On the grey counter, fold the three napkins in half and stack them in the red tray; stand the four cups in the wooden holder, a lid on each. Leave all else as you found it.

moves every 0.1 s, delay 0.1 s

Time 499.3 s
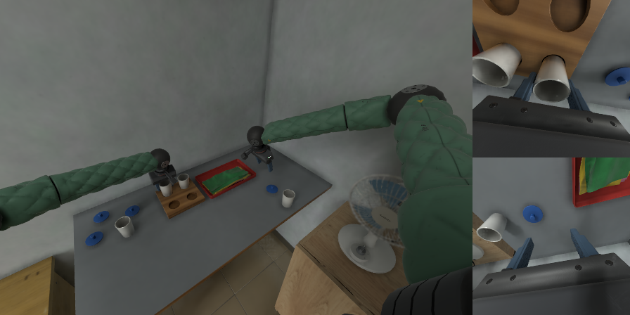C536 R538652441528594521441499581074e622546369 L411673423485597521419500441057e357586304

L500503499
L500502498
hold
hold
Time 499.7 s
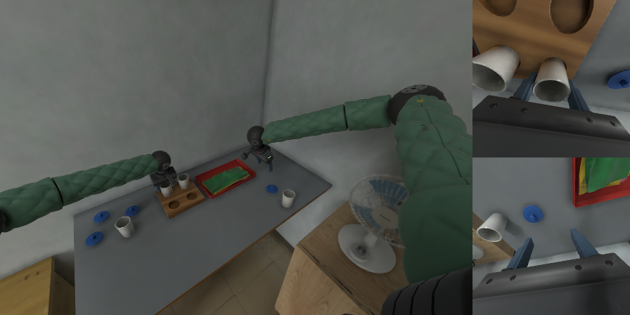C536 R538652441528594521441499581074e622546369 L411674423485597521419500441057e357587304

hold
L499499499500500500519
hold
hold
hold
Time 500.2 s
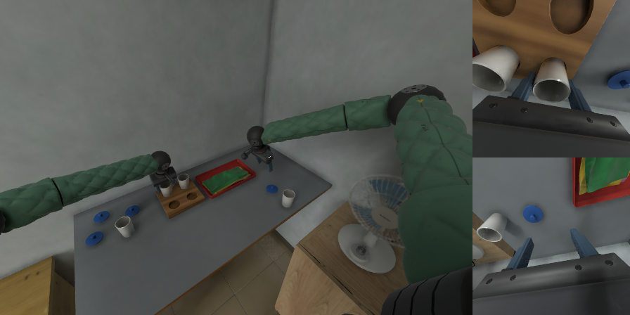C536 R538652441528594521441499581074e622546370 L410675423485597521419500441077e357587304

hold
L500498498
hold
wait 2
L500492499
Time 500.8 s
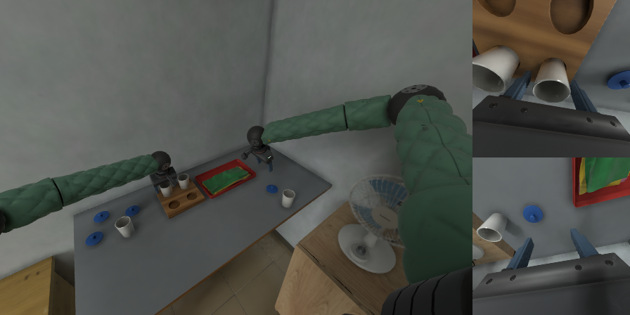C536 R538652441528594521441499581074e622546369 L411675423485597521419500441076e357587304

L500484499e506494507
L500479499
L499478498
L498481496
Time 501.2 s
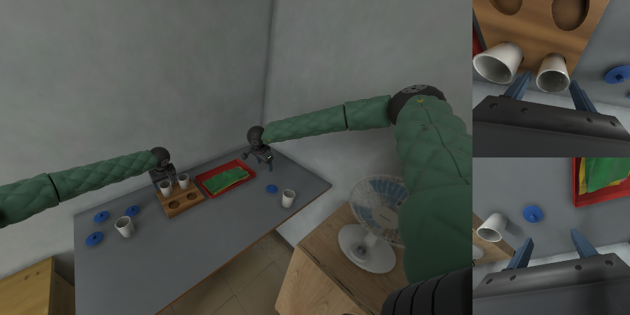C536 R538652441528594521441499581074e622546369 L411668423485597521419500441076e356583304

L496483494
L492486484
L486488473
L481490463e477496478
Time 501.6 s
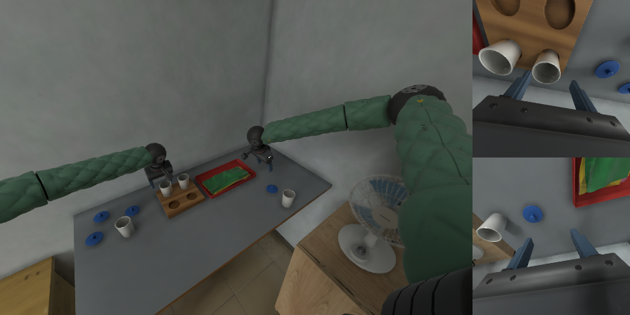C536 R538652441528594521441499581074e622546369 L407662416484597521419500441076e349580299

L477491457e474496473
L477493455e475497472
L477495456e476499470
L477499456e477500469
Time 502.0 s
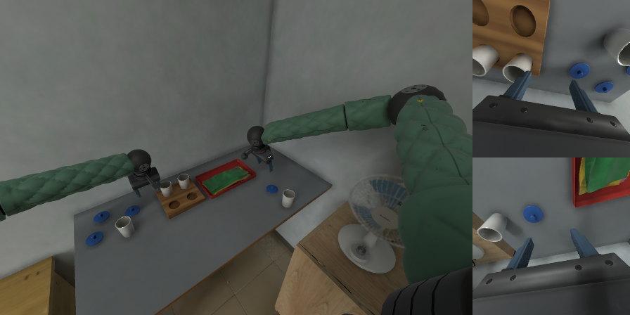C536 R538652441528594521441499581074e622546370 L398659399485596521419500441076e336577284

L477501456e479501469
L478504456e480501468
L477506456
L479508459
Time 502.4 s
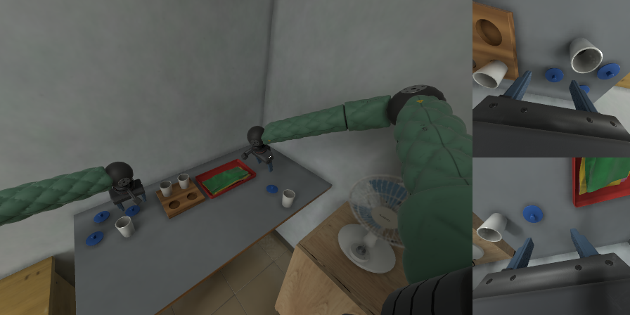C536 R538652442528594521441499581074e622546370 L388661380484596521419500441076e326576267

L483508467
L489509479
L495510490
L499514496
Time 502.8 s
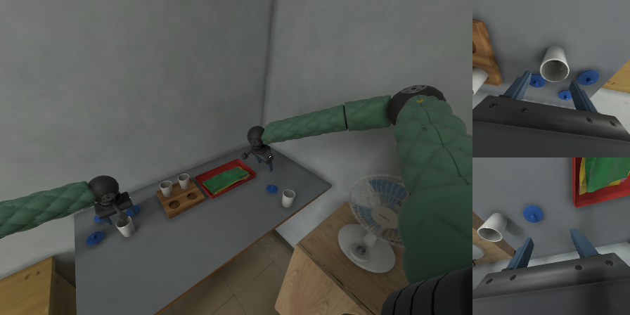C535 R539652442528594521441499581074e622546371 L384665371485597521419500441076e322578259

L500517499e505508508
L500518499
L500517499
L500514498
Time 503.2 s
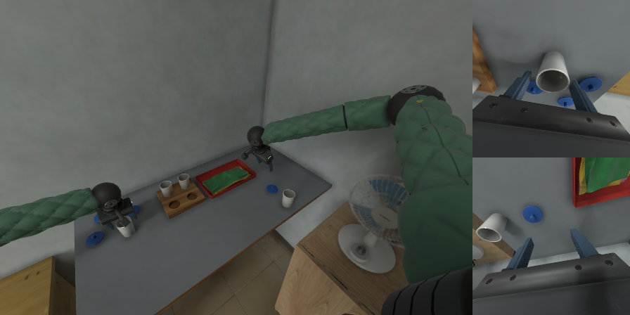C536 R539652442528594521441499581074e622546370 L384673370485597521419500441076e323581259

L499510498
L499504498
hold
hold
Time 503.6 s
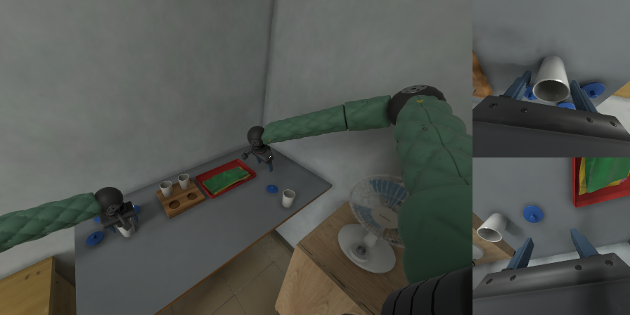C536 R539652442528594521441499581074e622546370 L384676370485597521419500441076e323583260

L500499499500500500497
hold
hold
L499499499500500500497
hold
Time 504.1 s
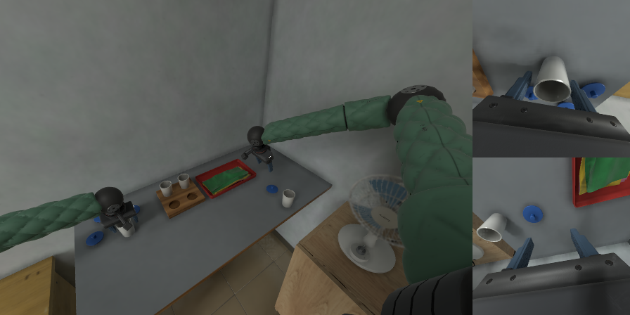C536 R539652442528594521441499581074e622546370 L384677370484597521419499441070e323583260

L499498498500500500497
hold
L500499499501500500497
L500499499
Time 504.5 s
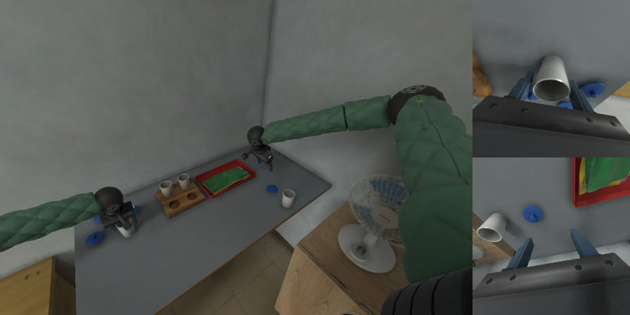C536 R539652442528594521441499581074e622546370 L384676370484597521419500441064e323583260

L500499498500500500497
hold
L499499499500500499497
hold
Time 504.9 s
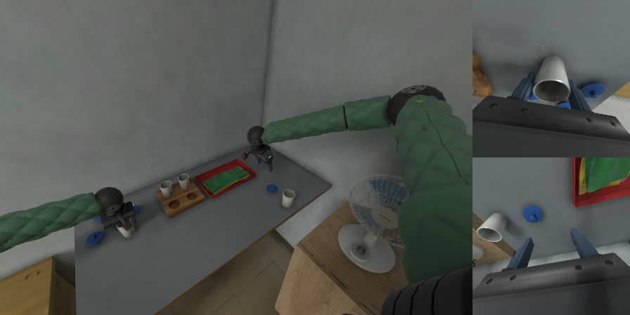C536 R539652442528594521441499581074e622546370 L384677370485597521419500441058e323583259

L500499499500500500497
hold
hold
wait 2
L499493499
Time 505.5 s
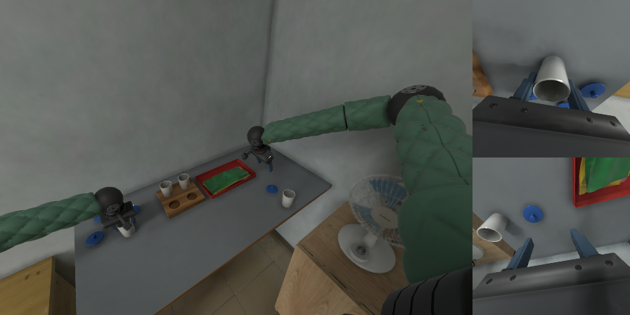C536 R539652442528594521441499581074e622546370 L384677370485597521419500441057e323583260

L500488499
L500484499
L501483499e501492506
L503484500
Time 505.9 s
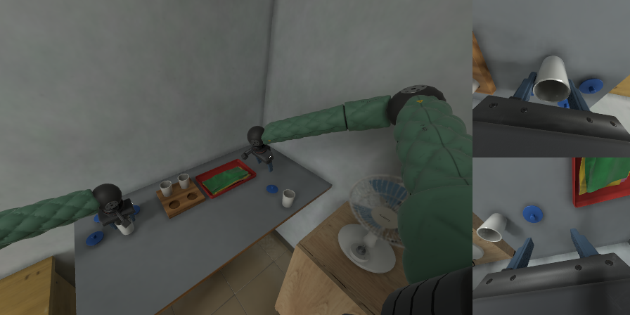C536 R539652442528594521441499581074e622546370 L384671370485597521419500441057e323580259

L506486503
L514488510
L522489518
L530491524
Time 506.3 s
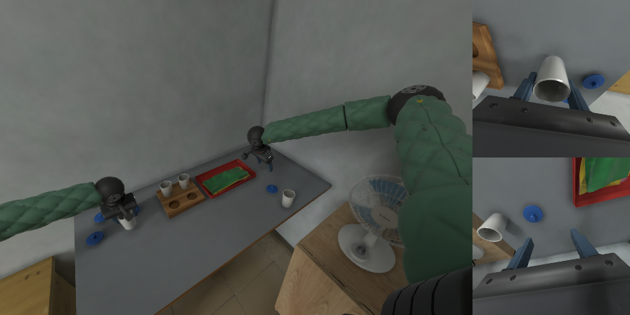C536 R539652442528594521441499581074e622546370 L390666375485597521419500441057e325579265

L534492527e524502542
L534494526
L533495525
L531497523
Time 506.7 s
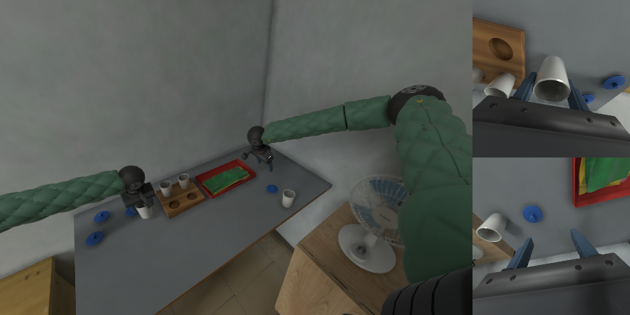C536 R538652441528594521441499581074e622546370 L404664387485597520419499441057e334580280

L531498524e528505536
L531500524
L531501525
L528502522
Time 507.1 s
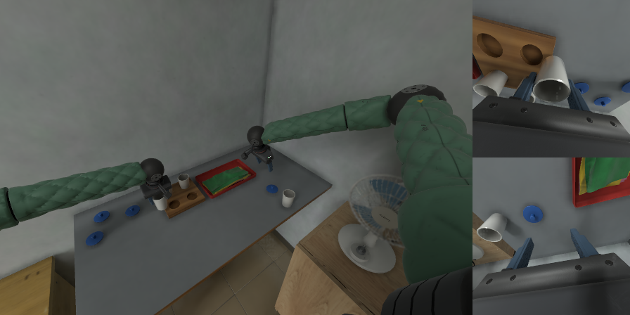C536 R538652441528594521441499581074e622546370 L418665398485597520419500441057e345582293

L522502517
L513502509
L506503503e512503511
L501504500e509505507
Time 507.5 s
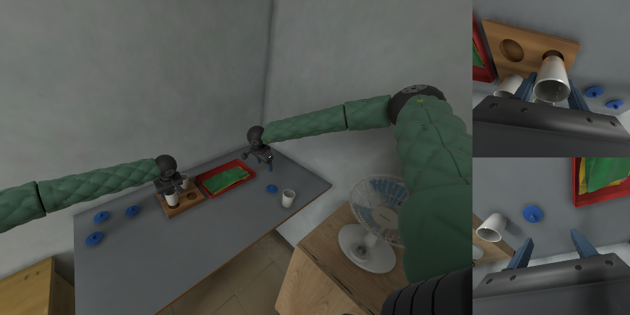C536 R538652441528594521441499581074e622545369 L424667403485597520419500441057e350584299

L500504499e508506506
L500503498
hold
L500498499
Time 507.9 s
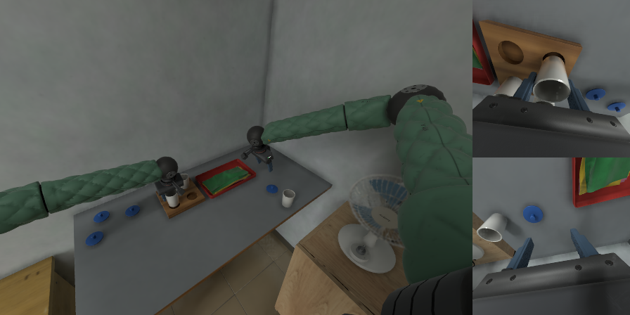C536 R538652441528594521441499581074e622546370 L425668404485597521419500441057e351584299

hold
hold
L499502499
L499506499
L500508498
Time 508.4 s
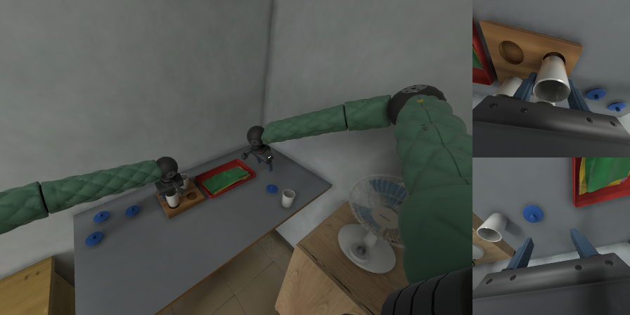C536 R538652441528594521441499581074e622546370 L424670404485597521419500441057e351585299

L500507498
L500506499
L499504499
L499503498
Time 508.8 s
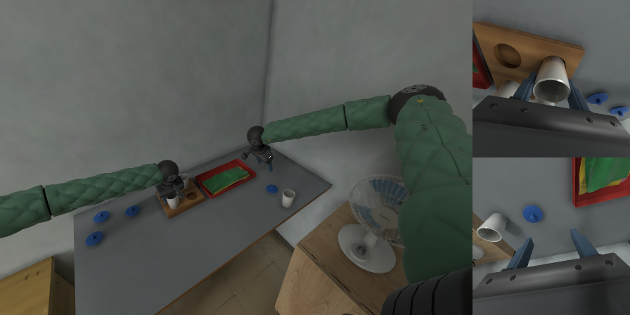C536 R538652441528594521441499581074e622546370 L425673404485597521419500441057e352587299

L499502498
hold
hold
L500499499500500500519
hold
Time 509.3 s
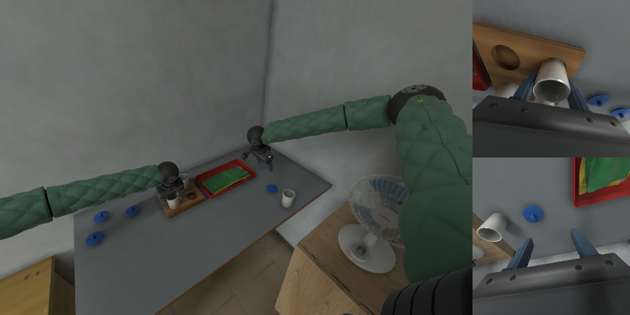C536 R538652441528594521441499581074e622546370 L424674404485597521419500441057e352588299

hold
hold
hold
hold
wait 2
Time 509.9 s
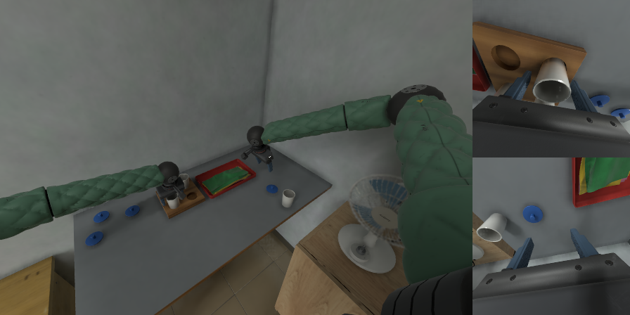C536 R538652441528594521441499581074e622546370 L424675404485597521419500441077e352588299

L499491498
L499482498
L500477499e502492504
L500476498e502490505
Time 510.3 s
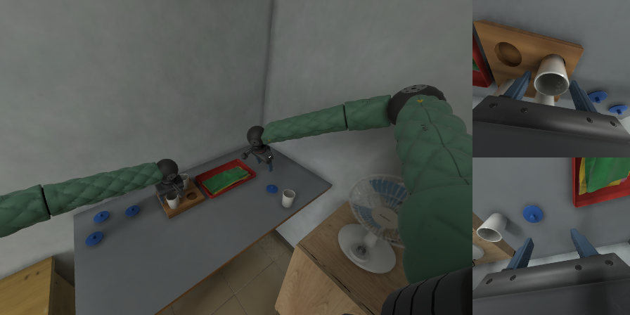C536 R538652441528594521441499581074e622546370 L424669404485597521419500441077e351585299

L497479498e501493503
L493484496499500499497e500494502
L484487493498500498500e495496496
L473488491497500498500e489498489
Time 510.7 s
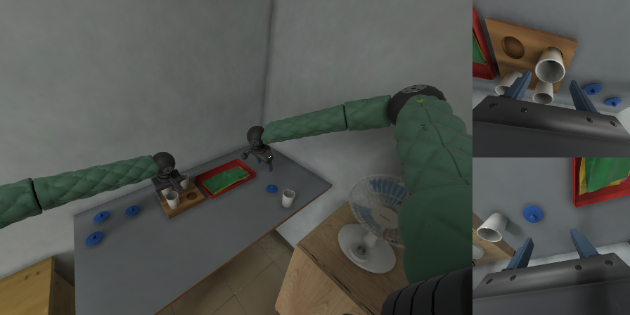C536 R538652441528594521441499581074e622546370 L421662403486597519419500441074e348581297

L466491488496500497497e486499485
L462492487496500497500e486498485
L463495489496500497497e488500486
L464497491496500497500e490502487
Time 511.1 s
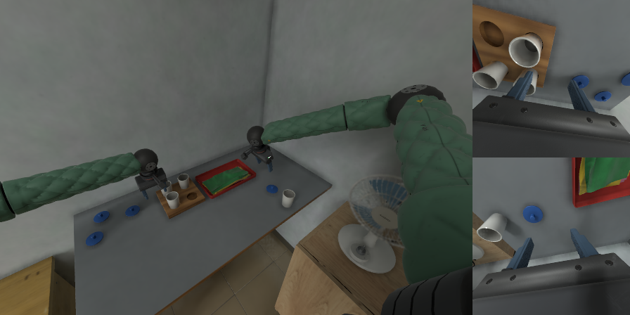C536 R538652441528594521441499581074e622546370 L406659398490599514419500441068e340579288

L464501494496500497497e493503490
L461504496495500497500e495504492
L461507497495500497497e497507494
L463509498496500497500e499509496
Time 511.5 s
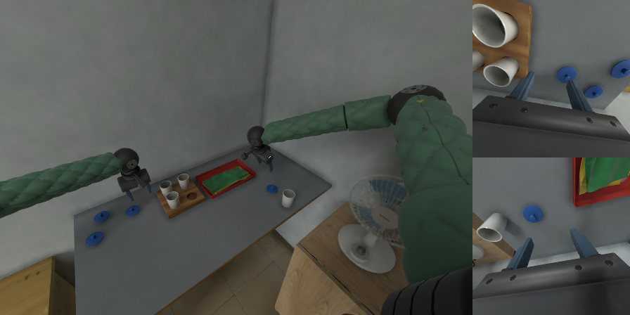C536 R538652441528594521441499581074e622546370 L389661397495600507419500442062e335579282

L470510498497500497497e502508501
L477510497497500498500
L484514497497500499497
L489517497498499499500
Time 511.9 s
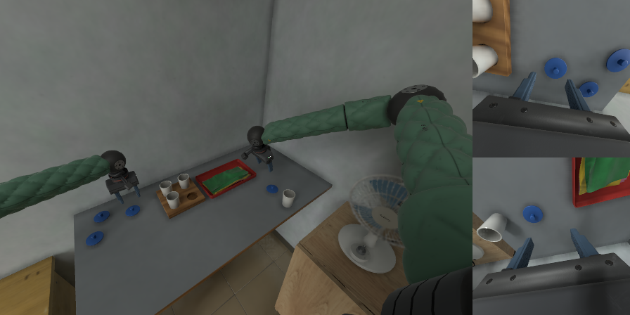C536 R539652441528594521441499581074e623546370 L379667396498600502419500442056e334581280

L494517498499500499497
L495514498499500499500
L497507498499500499497
hold
